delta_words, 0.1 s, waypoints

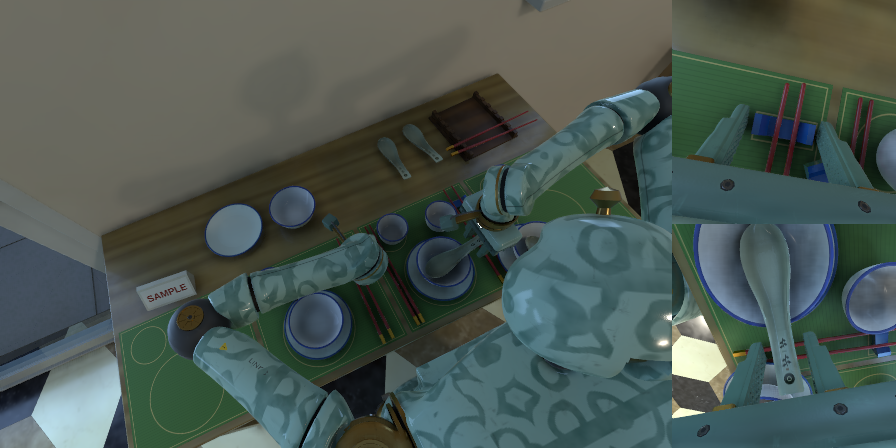R 234 691 286, 2 100 0, -40 1 91, 38. L -46 767 305, -19 88 42, 92 1 40, 66. Base. Camera 784, -8 89 44, 100 9 0

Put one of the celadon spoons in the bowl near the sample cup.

R up 1 tipaway 0 close 1 L right 0 tipaway 0 open 3 B500500500
